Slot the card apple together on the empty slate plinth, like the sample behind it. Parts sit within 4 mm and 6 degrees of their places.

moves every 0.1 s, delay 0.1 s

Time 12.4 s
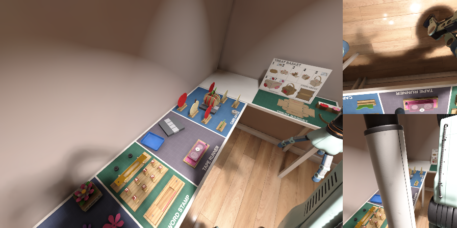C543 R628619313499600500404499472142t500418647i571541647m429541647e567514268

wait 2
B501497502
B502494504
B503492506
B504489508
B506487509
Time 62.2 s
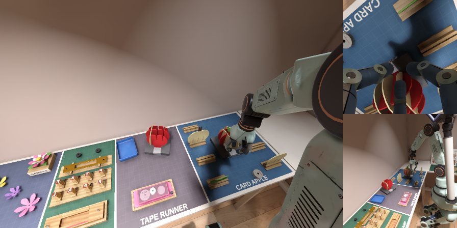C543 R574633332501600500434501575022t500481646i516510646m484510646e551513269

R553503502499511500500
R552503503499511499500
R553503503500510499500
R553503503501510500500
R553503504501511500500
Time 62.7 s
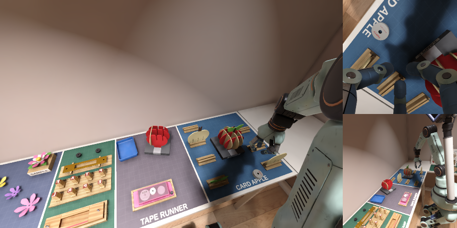C543 R603635333500600500450500587022t500481646i516510646m484510646e561517277

R553503504500511499500
R552503504500510499500
R549503504500510500500
R539505502500508500500
R526507501500505500500
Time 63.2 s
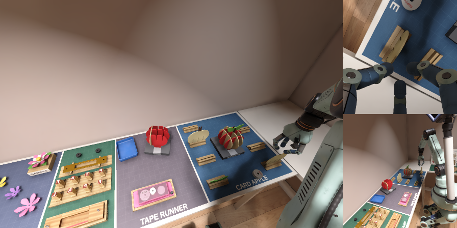C543 R631636335499600500468500595022t500481646i516510646m484510646e577525284

R512505501501503499500
hold
R500499500
hold
R500502500
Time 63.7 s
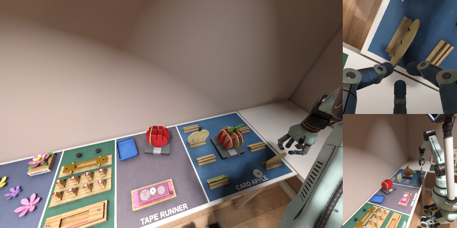C543 R636638335500600501472499596022t500481646i516510646m484510646e582528286

R501509500
R503517500t500504500i496498500m503498500
R502520500
R501519500t500504500i496498500m503498500
R500511500t500504500i496497500m504498500
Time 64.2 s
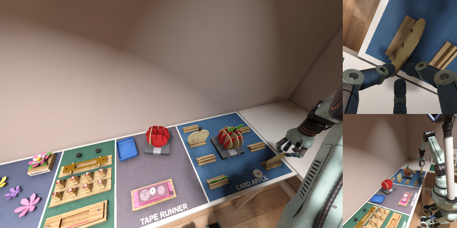C543 R637645335500600500472500596016t500485646i514508647m486508646e584530288

Rt500504500i496497500m503498500
Rt500504500i496497500m504498500
Rt500504500i495498500m504498500
Rt500501500i499500500m504498500
Rt500499500m504497500
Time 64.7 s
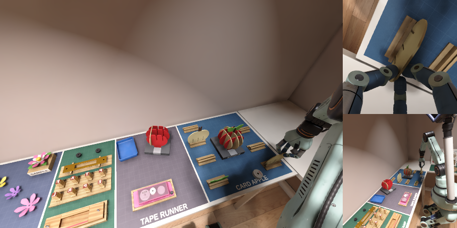C543 R637647335500600501472499596006t500489647i509506647m491506647e585531289

Rm504497500
Rm502498500
R500499500t500506497i493495496m505496496
R500493500t500512494i487492492m511493492
R500486500t500515493i483490489m515491489
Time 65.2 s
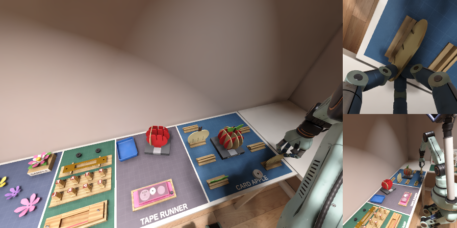C543 R637647335500600501472499596003t500488646i508505646m494504646e585531289

R500483500m514491490
R500484500
R500490499
hold
R500500500
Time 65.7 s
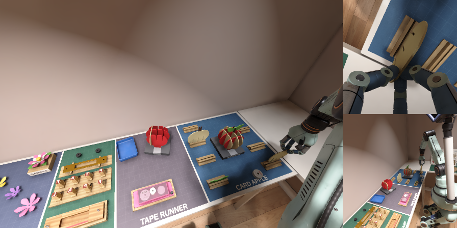C543 R637639335500600501472499596000t500490646i506504645m495504646e582528286

hold
R499498500499501500500
R497488500499504500500
R492479500500507500500
R475481498501512501500
R457489496500516501500
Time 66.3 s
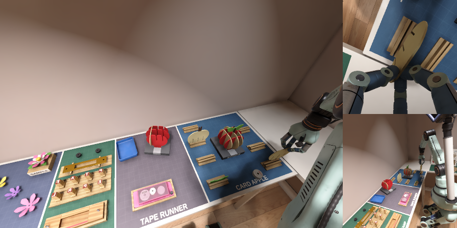C543 R635635335500600500477500597000t500490646i506504645m495504646e580526285

R449492496500517501500
R448492496500518501500
R449492496500518501500
R450492497500517501500
R449492497500518501500
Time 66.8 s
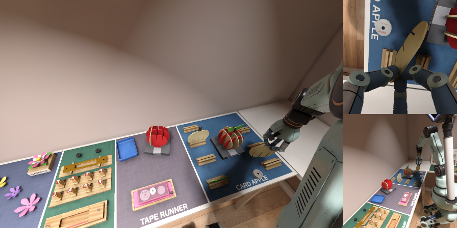C543 R609629333500600501510499600000t500490646i506504645m495504646e564517276

R448492497500518502500
R449492498500518502500
R449492500500518501500
R449493502500518501500
R449493504500518502500
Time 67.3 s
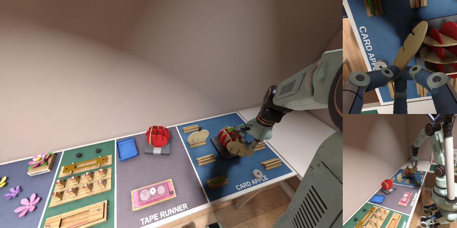C543 R581625332500600501543499590000t500490646i506504645m495504646e552512266

R450492506500518502500
R449492507500518502500
R449492509500518501500
R450491511501519501500
R451492513501518502500
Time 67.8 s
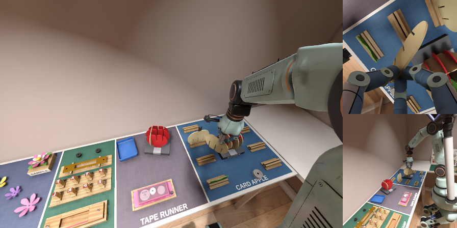C543 R553621335499600501571499571000t500490646i506504645m495504646e547511261

R451492515500518502500
R451492517500518501500
R451492518500518501500
R452492519501518501500
R453492519501518501500
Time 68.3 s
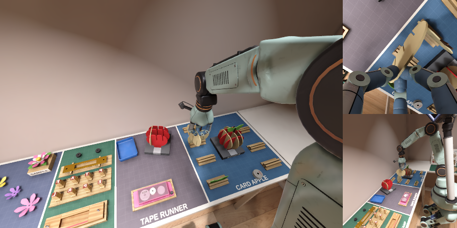C543 R526616343500600502591499542000t500490646i506504645m495504646e543513266

R453493519501518502500
R452492520501518502500
R452492519500518501500
R455493518500517501500
R465498514501514501500
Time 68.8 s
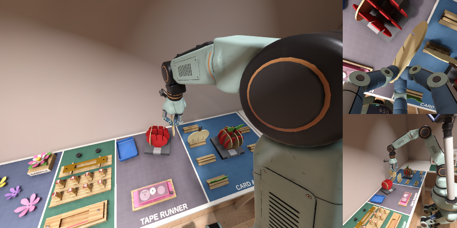C543 R500612354500600503600500510000t500490646i506504645m495504646e535518277

R477501509501509501500
R489502504500504501500
R497501501
hold
hold
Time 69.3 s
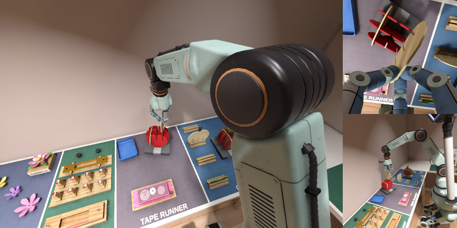C543 R489612358500600504600500495000t500490646i506504645m495504646e529523283

R501503500501501500500
R501506500
R501509499
R500511499
R500512500t500513493m513491491
